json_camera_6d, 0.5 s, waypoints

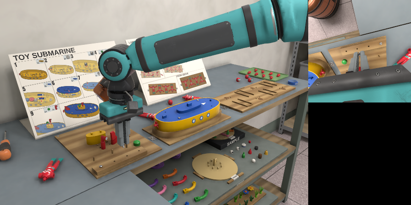R -87 107 785, 1 93 37, -78 24 -58, 7. Base. Camera 460, -1 -93 -38
{"arm": {"position": [-0.087, 0.107, 0.785], "rotation": [0.628, 0.286, -0.724, -0.778, 0.239, -0.580], "gripper": 0.007}, "base": [0.000, 0.000, 0.000]}

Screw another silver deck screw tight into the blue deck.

{"arm": {"position": [-0.041, 0.079, 0.819], "rotation": [0.996, 0.022, -0.084, -0.086, 0.375, -0.923], "gripper": 0.000}, "base": [0.000, 0.000, 0.000]}
